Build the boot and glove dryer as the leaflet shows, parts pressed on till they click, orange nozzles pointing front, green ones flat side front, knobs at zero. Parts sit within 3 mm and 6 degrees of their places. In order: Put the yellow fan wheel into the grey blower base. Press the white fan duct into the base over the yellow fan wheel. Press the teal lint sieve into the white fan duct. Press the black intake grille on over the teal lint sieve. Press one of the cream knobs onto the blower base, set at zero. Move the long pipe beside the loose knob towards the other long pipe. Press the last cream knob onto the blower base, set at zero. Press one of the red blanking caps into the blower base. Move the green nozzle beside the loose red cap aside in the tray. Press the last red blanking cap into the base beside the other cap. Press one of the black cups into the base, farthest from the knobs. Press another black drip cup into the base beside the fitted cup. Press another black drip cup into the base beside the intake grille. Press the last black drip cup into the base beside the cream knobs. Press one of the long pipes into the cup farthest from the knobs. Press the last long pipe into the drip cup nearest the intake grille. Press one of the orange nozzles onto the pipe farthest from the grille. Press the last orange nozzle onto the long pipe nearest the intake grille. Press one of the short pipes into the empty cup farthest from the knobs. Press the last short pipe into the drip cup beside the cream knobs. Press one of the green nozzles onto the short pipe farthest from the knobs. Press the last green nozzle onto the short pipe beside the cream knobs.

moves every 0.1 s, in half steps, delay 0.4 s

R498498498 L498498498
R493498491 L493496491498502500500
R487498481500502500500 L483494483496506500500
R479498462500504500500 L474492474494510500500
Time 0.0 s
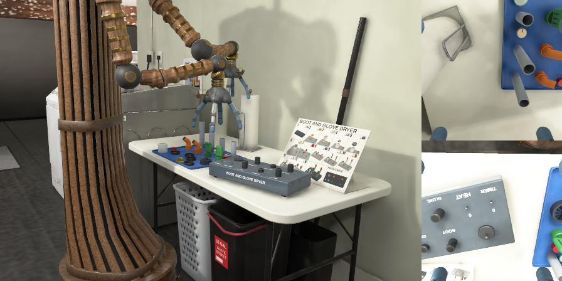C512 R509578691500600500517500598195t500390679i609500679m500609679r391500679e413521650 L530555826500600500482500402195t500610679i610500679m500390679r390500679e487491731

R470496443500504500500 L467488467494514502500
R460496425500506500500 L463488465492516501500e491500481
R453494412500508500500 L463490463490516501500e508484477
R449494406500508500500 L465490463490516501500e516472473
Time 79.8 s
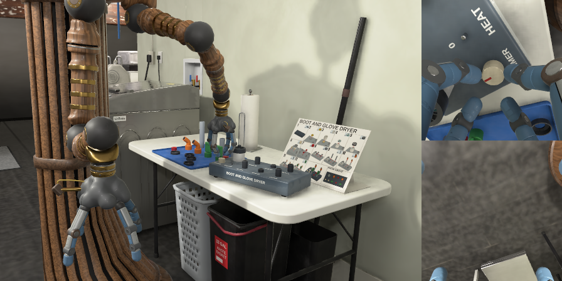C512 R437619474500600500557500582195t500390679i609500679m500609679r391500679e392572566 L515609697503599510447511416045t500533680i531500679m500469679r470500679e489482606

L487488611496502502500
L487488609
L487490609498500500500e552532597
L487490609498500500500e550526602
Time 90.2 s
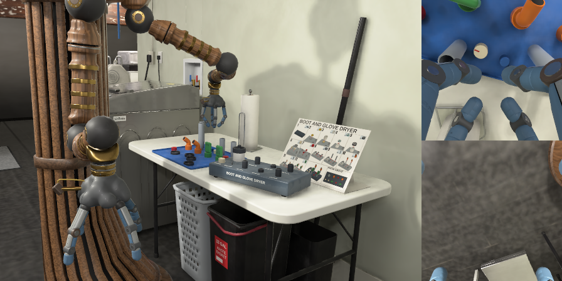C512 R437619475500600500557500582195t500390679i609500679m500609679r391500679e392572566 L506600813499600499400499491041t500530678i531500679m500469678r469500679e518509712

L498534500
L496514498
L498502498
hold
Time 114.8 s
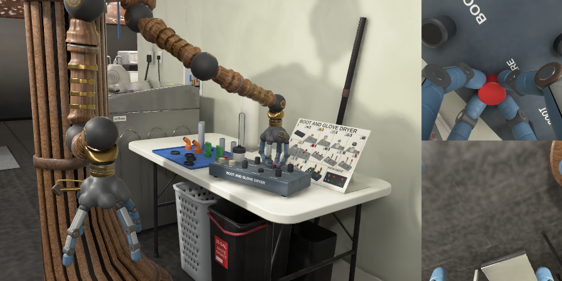C512 R436619474500600500557500582195t500390679i609500679m500609679r391500679e392571566 L575620676500600500448500415026t500523677i523500677m500478678r477500677e494510624

L498492502
L498492502e500492494
L498492502e502492496
hold
hold
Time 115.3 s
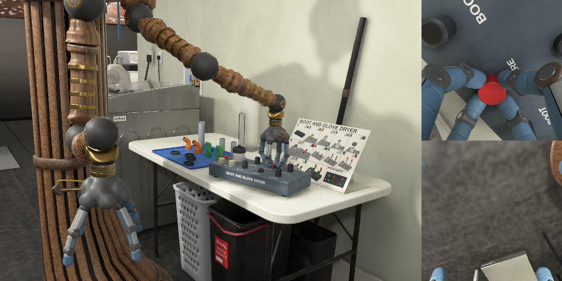C512 R437619474500600500557500582195t500390679i609500679m500609679r391500679e392572566 L575620676500600500448500415026t500523677i523500677m501478678r477500677e494510624

L498498502
L498502502t500481489i472500483m499528482r527500483
Lt500493497i490500495m500510495r510500495
Lt500501500i501500500m500499500r499500500
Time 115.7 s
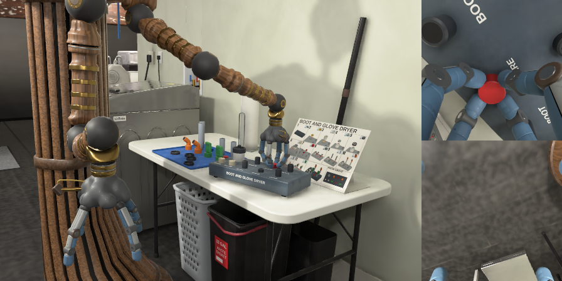C512 R437619474500600500557500582195t500390679i609500679m500609679r391500679e392572566 L575620676500600500448500414026t500524678i523500678m501477678r477500677e494509624

Lt500501500i501500500m500499500r499500500
Lt500502500i501500500m500499500r499500500
Lt500502500i501500500m500499500r499500500
Lt500505500i505500500m500494500r495500500
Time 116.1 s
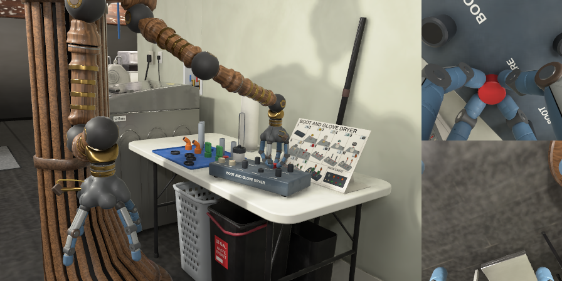C512 R437619474500600500557500582195t500390679i609500679m500609679r391500679e392572566 L575620676500600500448500415027t500524678i524500678m501477678r477500677e494509624

Lt500505500i506500500m499493500r494500500
hold
Lr497500501
Lt500501501r498500501
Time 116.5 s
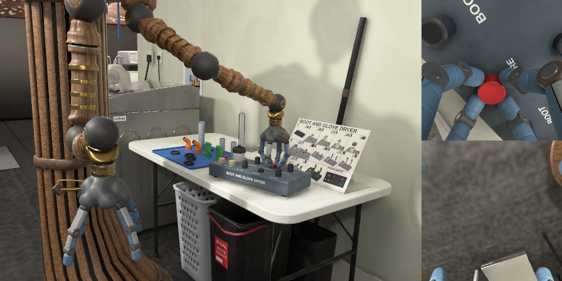C512 R437619474500600500557500582195t500390679i609500679m500609679r391500679e392572566 L575620676500600500448500415033t500527678i526500678m501475679r475500678e494509624

hold
hold
hold
L498486502i500500501
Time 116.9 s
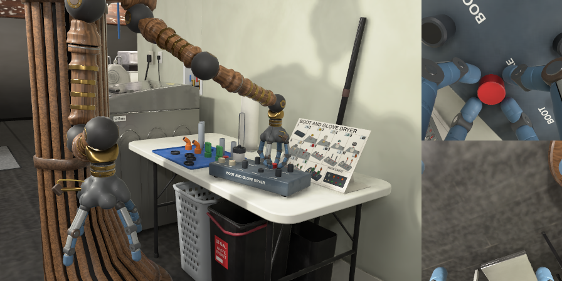C512 R437619474500600500557500582195t500390679i609500679m500609679r391500679e392572566 L575620676500600500448500415045t500532679i532500678m500468679r468500679e494509624

L498470504
L493448509500502500500
L486432521500506500500t500503500i502500500m500497500r497500500e499470482
L468434544502516498500t500505500i505500500m500495500r494500500e497478484
L453446566502526498500t500505500m500495500e495492490
L441458582502532498500e494506498
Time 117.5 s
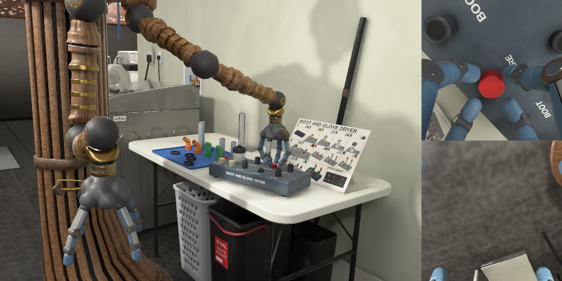C512 R437619474500600500557500582195t500390679i609500679m500609679r391500679e392572566 L575615677500600500448500415045t500532679i533500679m500468679r468500679e494508623

L439462589502534498500e496516506
L436466591504534498500e499522512
L434470591504534500500e501524516
L434478591504536500500e502532524
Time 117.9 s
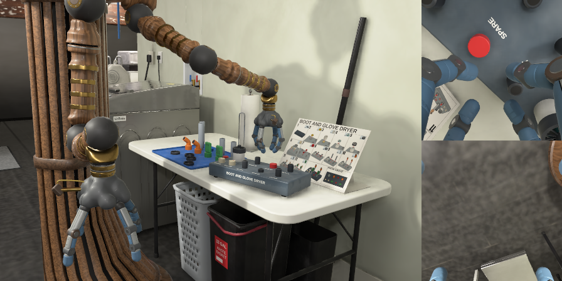C512 R437619474500600500557500582195t500390679i609500679m500609679r391500679e392572566 L567602687502600501436502423055t500537679i537500679m500463679r463500679e492503618

L434490593504536498500e501542532
L432504593504536498500e499550538
L432514593504534498500e496556546
L434520593506534498500e494560552
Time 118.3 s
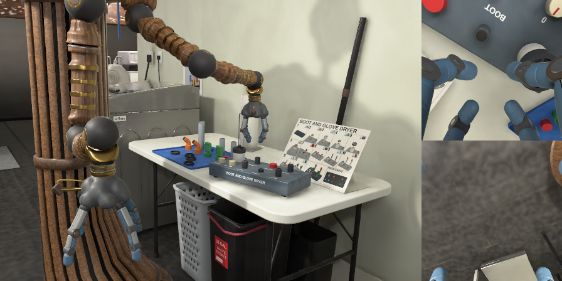C512 R437619474500600500557500582195t500390679i609500679m500609679r391500679e392572566 L553595706504600503418505443056t500538679i537500679m500462679r462500679e491507620

L434526591506536498500e492562555
L434528591506534498500
L434528591506534498500
L434528591506534498500
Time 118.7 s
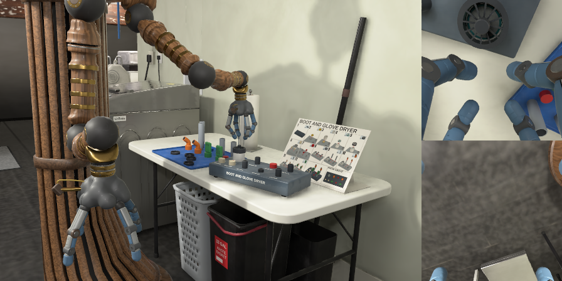C512 R437619474500600500557500582195t500390679i609500679m500609679r391500679e392572566 L539596727507600504406508468056t500538679i537500679m500462679r462500679e491518628

L435530587504534498500e480560569
L444532578504530498500e479550563
L455534565504524498500e476544550
L471532540504516500500e479530532
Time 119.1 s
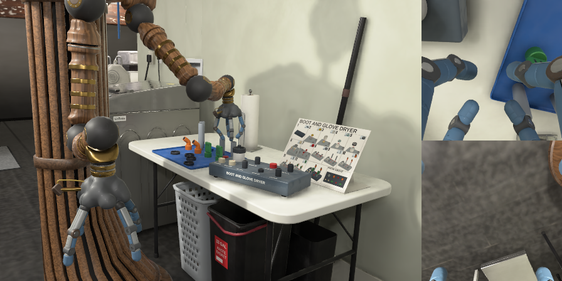C512 R437619474500600500557500582195t500390679i609500679m500609679r391500679e392572566 L525602746509599507401510495056t500538679i537500679m500462679r462500679e488532641

L482526519
L493514507502502498500
hold
hold
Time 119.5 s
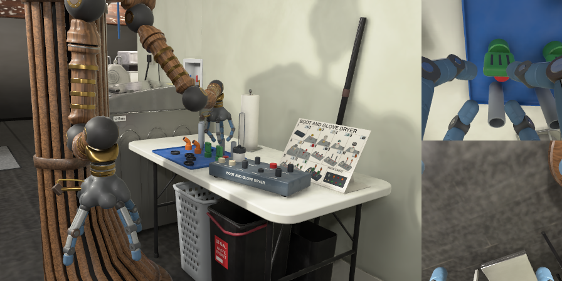C512 R437619474500600500557500582195t500390679i609500679m500609679r391500679e392572566 L514610762511599507402510516056t500538679i537500679m500462679r462500679e483544655

hold
hold
hold
L498500498
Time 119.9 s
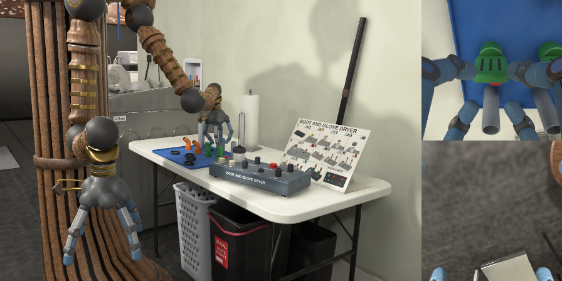C512 R437619474500600500557500582195t500390679i609500679m500609679r391500679e392572566 L513612764512599508402510518056t500538679i537500679m500462679r462500679e481547657

hold
L500500500
hold
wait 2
L498520500
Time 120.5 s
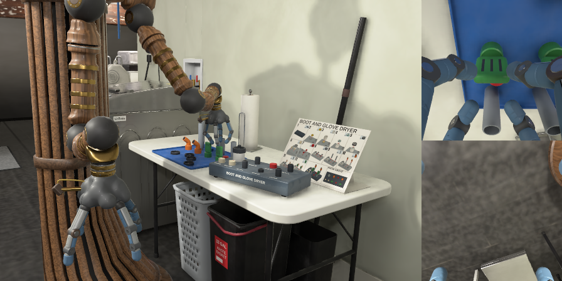C512 R437619474500600500557500582195t500390679i609500679m500609679r391500679e392572566 L513612763512599508402510518056t500538679i537500679m500462679r462500679e481547657

L496544502500498502500
L496560502
L498566502e490510505
L498566502e492508505
L500560500e489508507
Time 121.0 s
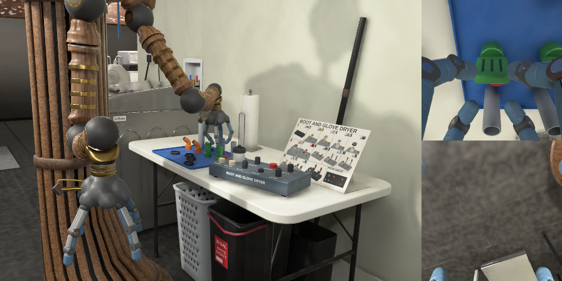C512 R437619474500600500557500582195t500390679i609500679m500609679r391500679e392572566 L513614763512599508402510518056t500538679i537500679m500462679r462500679e481547657

L498544500e492508505
L498526502
L498512502
hold
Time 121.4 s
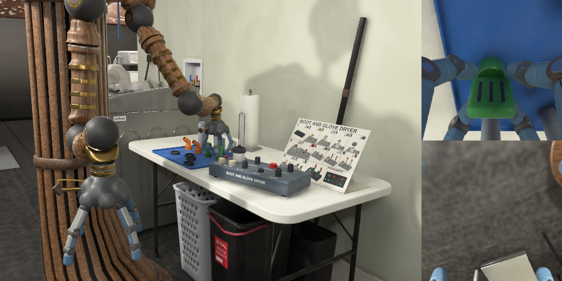C512 R437619474500600500557500582195t500390679i609500679m500609679r391500679e392572566 L513628763511599508402509517056t500538679i537500679m500462679r462500679e478549658

hold
Lt500497500i496500500m500502500r502500500
Lt500491500i491500500m500508500r508500500
Lt500488500i492500500m500512500r512500500
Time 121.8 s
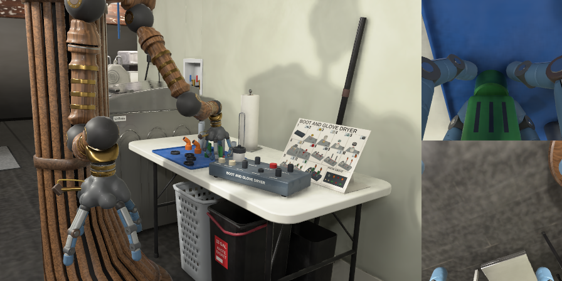C512 R437619474500600500557500582195t500390679i609500679m500609679r391500679e392572566 L513635763511599508402509517056t500538679i537500679m500462679r462500679e477551659

Lt500494500i494500500m500506500r506500500
Lt500496500i495500500m500505500r505500500
Lt500494497i491500496m500508496r507500497
Lt500486492i480500489m500520489r519500490
Lt500483491i477500487m500523487r522500488
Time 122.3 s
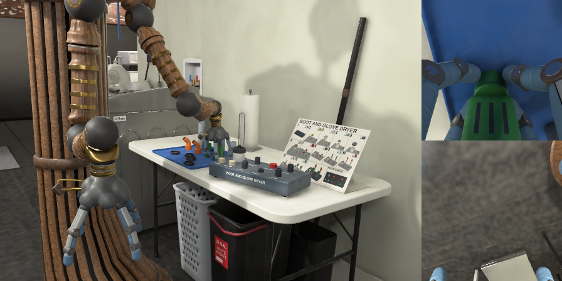C512 R437619474500600500557500582195t500390679i609500679m500609679r391500679e392572566 L513635763511599508402509517041t500530679i531500679m500469679r469500679e477551659

Lt500486493i480500489m500520490r519500490
Lt500484491i477500487m500522488r522500488
Lt500483491i476500486m500524487r523500487
Lt500482491i475500486m500525487r524500487
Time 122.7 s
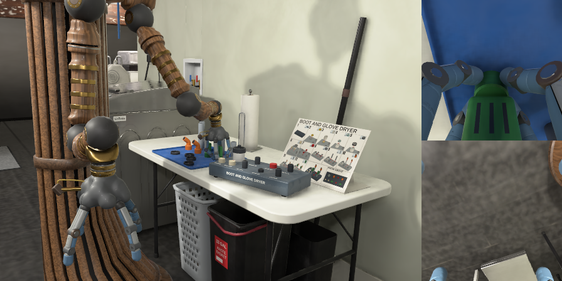C512 R437619474500600500557500582195t500390679i609500679m500609679r391500679e392572566 L513635763511599508402509517035t500527679i528500679m500472678r472500678e477551659

Lt500481490i473500485m500526486r525500486
L498498500i472500484m500527485r526500485
L498488500t500480489m500528484r527500484
L498472500i472500483
L498454500
L496442498
L487448491e509488485
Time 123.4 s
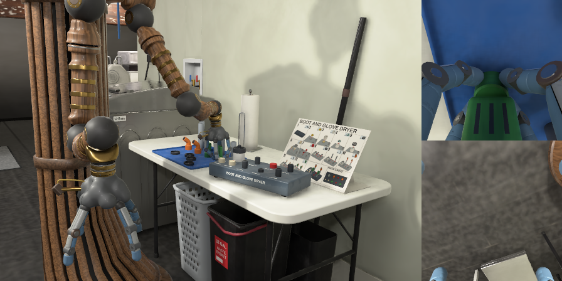C512 R437619474500600500557500582195t500390679i609500679m500609679r391500679e392572566 L513635763511599508402509517034t500526678i527500678m500472678r473500678e477551659

L476466480498500502500
L463494467498500504500
L451520458498500504500
L455542460498500504500
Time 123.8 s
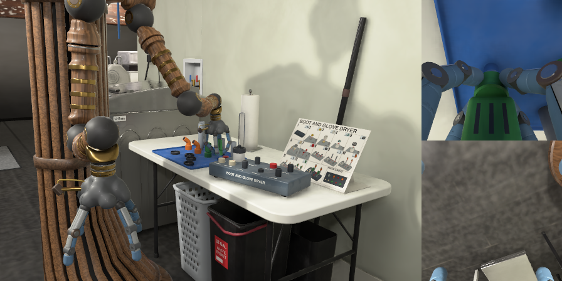C512 R437619474500600500557500582195t500390679i609500679m500609679r391500679e392572566 L512625763511599509402509518034t500526678i527500678m500472678r473500678e478549657

L466550471498500504500
L479544482e491500491
L489532493e498498498
L496524498
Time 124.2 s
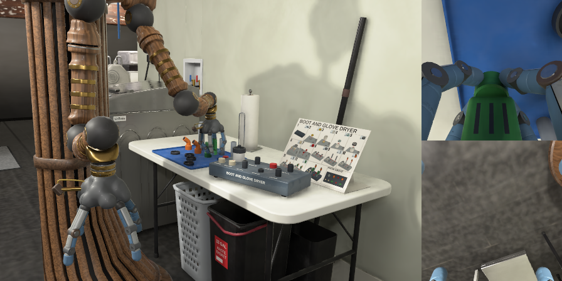C512 R437619474500600500557500582195t500390679i609500679m500609679r391500679e392572566 L504625755509599507402508517034t500526678i527500678m500472678r473500678e475548650

L498516500
L498508502
hold
hold
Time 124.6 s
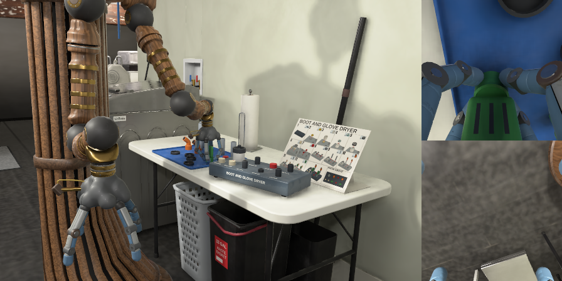C512 R437619474500600500557500582195t500390679i609500679m500609679r391500679e392572566 L500634751508599507402507517034t500526678i527500678m500472678r473500678e471549647

Lt500489495i485500493m500515493r514500493
Lt500499500i499500500m500501500r501500500
Lt500501500i501500500m500499500r499500500
Lt500501500i501500500m500499500r499500500
Lt500502499i501500499m500499499r499500499
Lt500502499i502500499m500498499r498500499
Lt500508500i508500500m500492500r492500500
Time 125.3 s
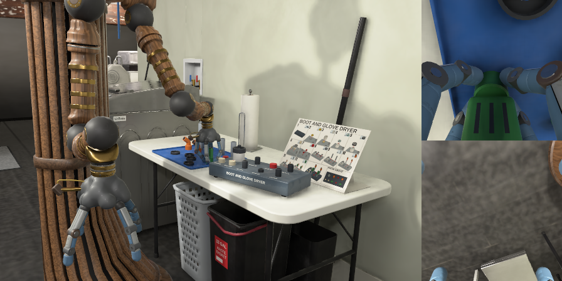C512 R437619474500600500557500582195t500390679i609500679m500609679r391500679e392572566 L500636751508599507402507517037t500528679i529500679m500471678r471500678e471549647

Lr492500501
Li505500500m500496501r495500501
Lm500499501
Li501500500
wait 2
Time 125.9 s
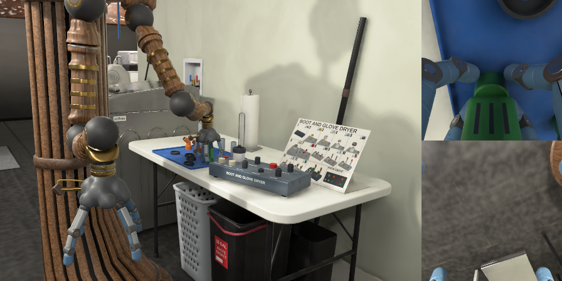C512 R437619474500600500557500582195t500390679i609500679m500609679r391500679e392572566 L500636751508599507402506517051t500535678i535500678m500464678r465500678e471549647

L498486500t500501501
L498468500
L500442502
L500422502
L500404502e521484494
L502398504t500496500i498500501m500503500r502500501e526484500
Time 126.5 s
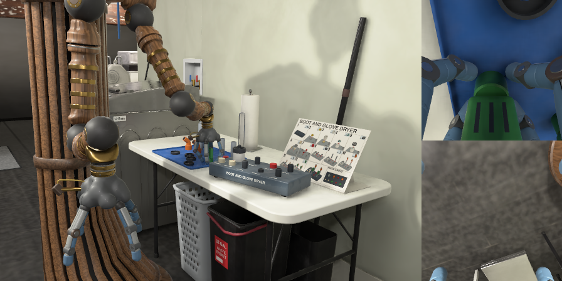C512 R437619474500600500557500582195t500390679i609500679m500609679r391500679e392572566 L500635751508599507402506517054t500537679i537500678m500463679r463500678e471549647

L509412513498502502500t500494500i496500501m500505500r504500501e527492516
L520436524496506504500t500495499i495500500r505500500e527500534
L542468546496510506500t500496498i495500498m500505498r505500498e533506563
L563492563495512508500t500500499i498500500m500501500r502500500e541506584
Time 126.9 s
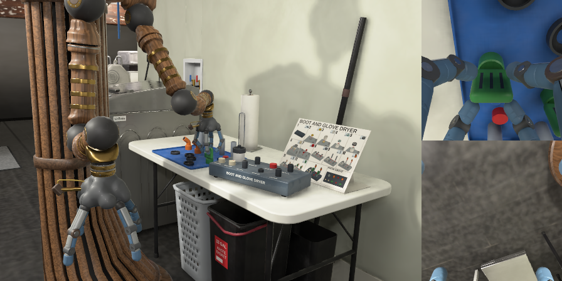C512 R437619474500600500557500582195t500390679i609500679m500609679r391500679e392572566 L500618751508599507402507517054t500537679i537500678m500463679r463500678e473546645

L572506574493514507500t500501500e549500594
L572514574494516505500t500501501e549492592
L557530559496512504500e534492571
L537546539500508502500e516498545
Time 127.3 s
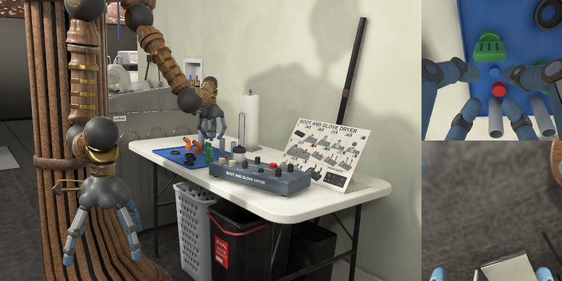C512 R437619474500600500557500582195t500390679i609500679m500609679r391500679e392572566 L506604756506600505402505521043t500531678i532500679m500468679r468500679e480546652

L518564520e496508522
L506574504e483514509
L500562500500500496500
L498540500
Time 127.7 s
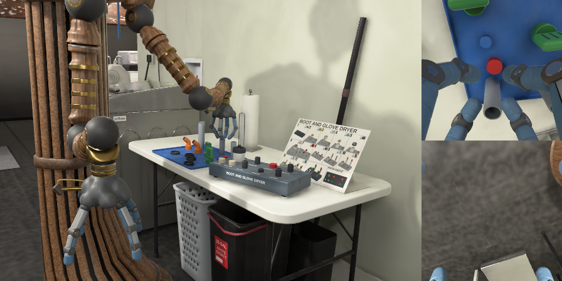C512 R437619475500600500557500582195t500390679i609500679m500609679r391500679e392572566 L520608771499600499405499531044t500532679i532500679m500468679r468500679e490545672

L498520500
hold
hold
hold
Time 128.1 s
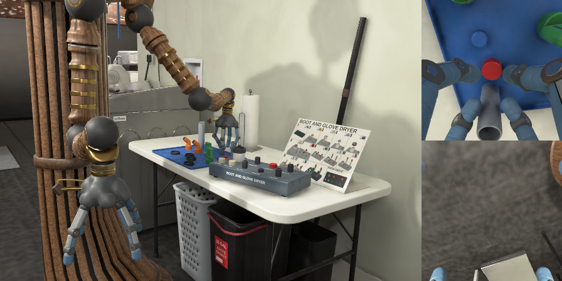C512 R437619474500600500557500582195t500390679i609500679m500609679r391500679e392571566 L523622773499600499406499533044t500532679i532500679m500468679r469500679e488547676

L500516500
L500532500
L498538500
L498538502502500500500
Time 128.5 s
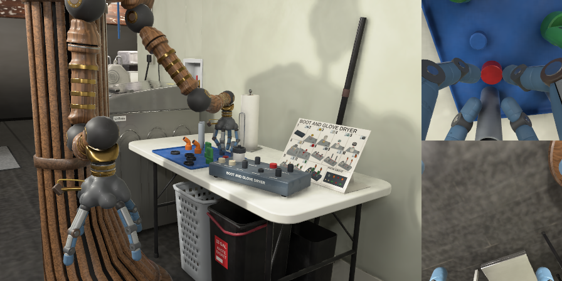C512 R437619474500600500557500582195t500390679i609500679m500609679r391500679e392572566 L523624773500600499406500533044t500532679i532500679m500468679r469500679e487547676

L498532500e496504502
L498520500
L500508500
hold
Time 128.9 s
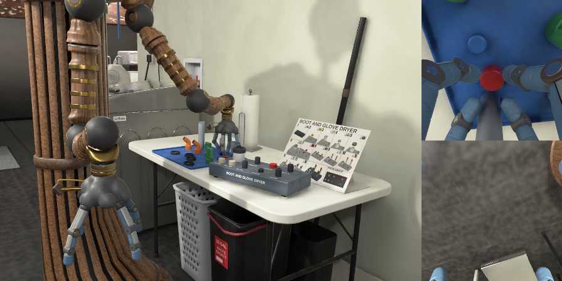C512 R437619474500600500557500582195t500390679i609500679m500609679r391500679e392572566 L523630773500600499406500533044t500532679i532500679m500468679r469500679e486549677

L498498500
Lt500497500i496500500m500503500r504500500
Lt500495500i494500500m500509500r506500500
Lt500495500i494500500m500505500r506500500
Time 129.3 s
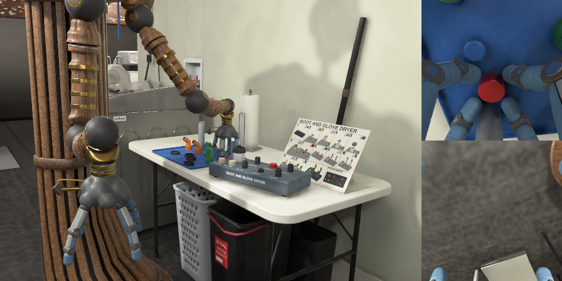C512 R437619474500600500557500582195t500390679i609500679m500609679r391500679e392572566 L523635773500600500406500533044t500532679i532500679m500468679r469500679e485549678

Lt500495500i494500500m500506500r506500500
Lt500495500i495500500m500505500r505500500
Lt500495498i491500496m500509496r509500496
Lt500486491i477500486m500522486r523500486
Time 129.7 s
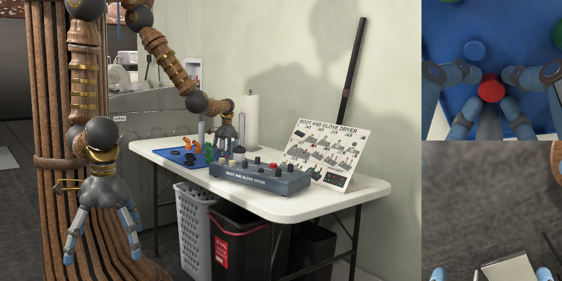C512 R437619474500600500557500582195t500390679i609500679m500609679r391500679e392572566 L523635773500600500406500533038t500529679i529500679m500471679r471500679e485550678

Lt500480487i470500480m500530480r531500479
Lt500483489i474500483m500525484r527500483
Lt500478487i468500479m500531480r533499478
Lt500476485i465500476m500534477r536499475
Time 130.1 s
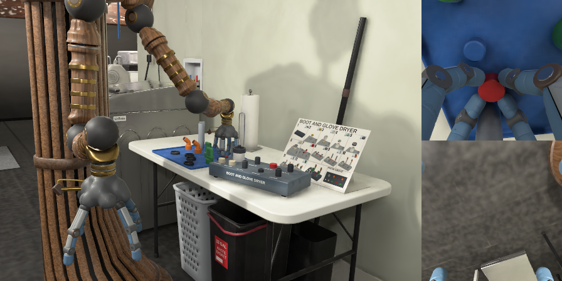C512 R437619474500600500557500582195t500390679i609500679m500609679r391500679e392572566 L523635773500600500406500533030t500525680i525500680m500475680r475500680e485550678

Li464500475m500535476
Lr537500474
hold
L498486500
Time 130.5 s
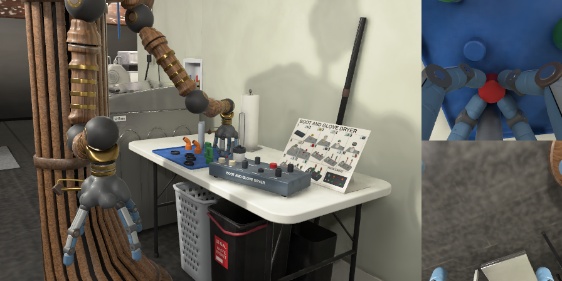C512 R437619474500600500557500582195t500390679i609500679m500609679r391500679e392572566 L523635773500600500406500533027t500524677i523500678m500477678r477500678e485550678

L498470500
L500446500
L500426500e521484490
L498408500e527478490
L498400496e527476490
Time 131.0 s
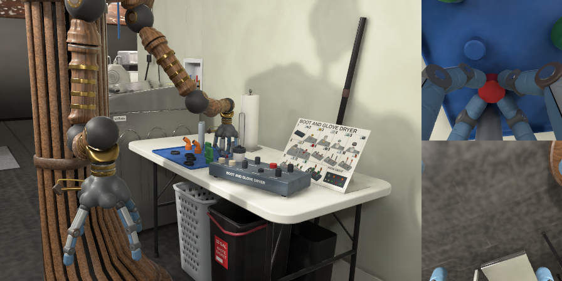C512 R437619474500600500557500582195t500390679i609500679m500609679r391500679e392572566 L523633773500600500406500533026t500523677i523500678m500477678r477500678e485549677

L506412480e522478482
L511432461e513482467
L519454433498498500500e500486446
L525470410498496500500e490488431
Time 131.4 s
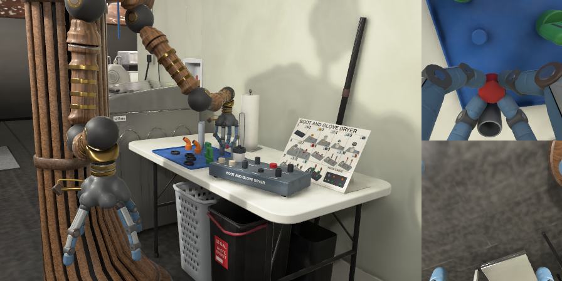C512 R437619474500600500557500582195t500390679i609500679m500609679r391500679e392572566 L523616773500600501406500533026t500523677i523500678m500477678r477500678e488547675

L528476400500496502500e484486422
L530476396500496502500e484482422
L530478396498496502500e484480424
L530478396498496502500e482478428
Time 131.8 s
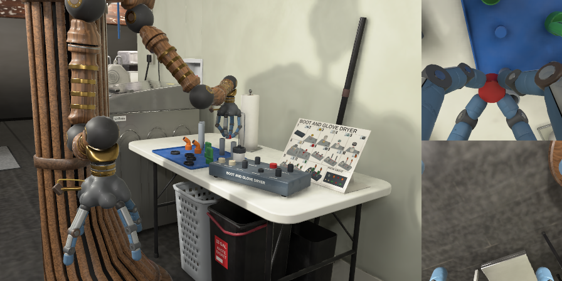C512 R437619474500600500557500582195t500390679i609500679m500609679r391500679e392572566 L527603762501600501405501532026t500523677i523500678m500477678r477500678e490543667

L530478396498496502500e480474430
L530480396498496500500e479472432
L530484396498496500500e479472434
L530490396498496502500e477474440
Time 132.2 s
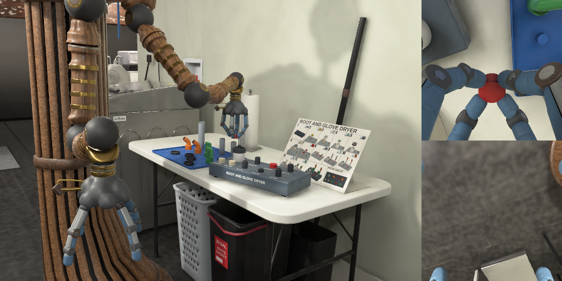C512 R437619474500600500557500582195t500390679i609500679m500609679r391500679e392572566 L533598739500600501404500529026t500523677i523500678m500477678r477500678e486540649

L530496398498496502500e474474446
L532504398498496500500e472476448
L530516400i464501475m501535476r537498473e472480454
L528526402498496500500e471484460
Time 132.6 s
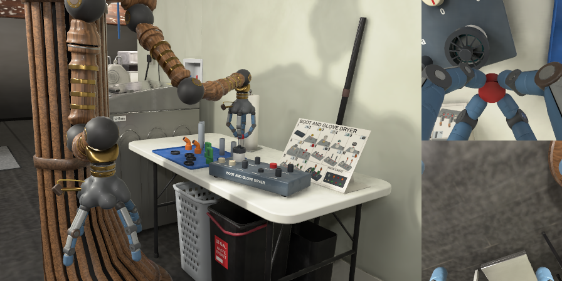C512 R437619474500600500557500582195t500390679i609500679m500609679r391500679e392572566 L540594716500600501403500526026t500523677i523500678m500477678r477500678e480534633

L528532402e473486466
L530536402500496500500e476486470
L530536402500496500500e480486474
L528534406e484488479
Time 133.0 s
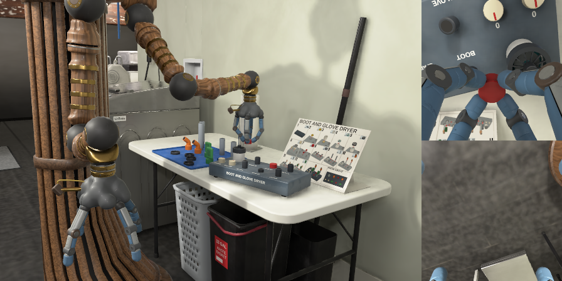C512 R437619474500600500557500582195t500390679i609500679m500609679r391500679e392572566 L547596693500600500403500523026t500523677i523500678m500477678r477500678e473529622

L523536418498498498500e487492485
L519536435498496498500r536500474
L511532459
L506526478
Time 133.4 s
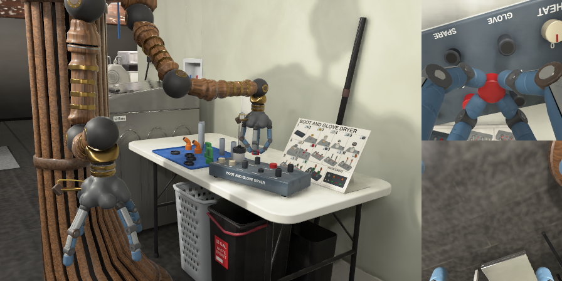C512 R437619474500600500557500582195t500390679i609500679m500609679r391500679e392572566 L554604671499600501402499520026t500523677i523500678m501477678r477500678e468526615

L501514492
hold
hold
L498498502500500500500
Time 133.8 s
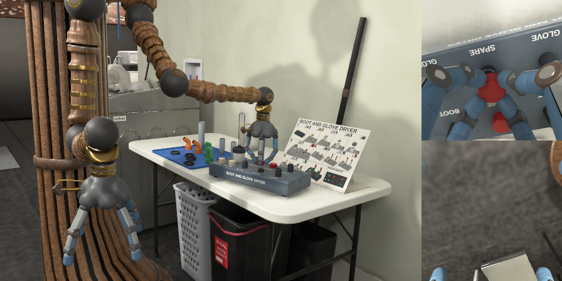C512 R437619474500600500557500582195t500390679i609500679m500609679r391500679e392572566 L558612658499600500402499518026t500523677i523501678m501477678r477500678e466525613

hold
L500500502
L500504504500500498500
L498510504502500498500
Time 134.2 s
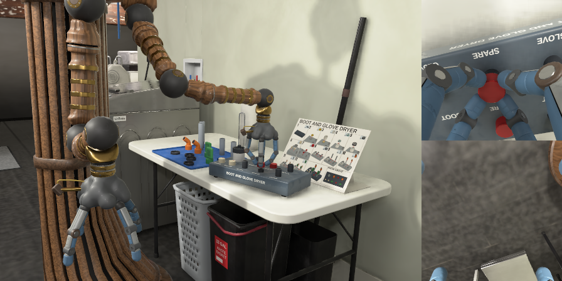C512 R437619474500600500557500582195t500390679i609500679m500609679r391500679e392572566 L558613657500600500402500518026t500523677i523501678m501477678r477500678e465526613

L498516502
L498520502
L498522504
L498522502
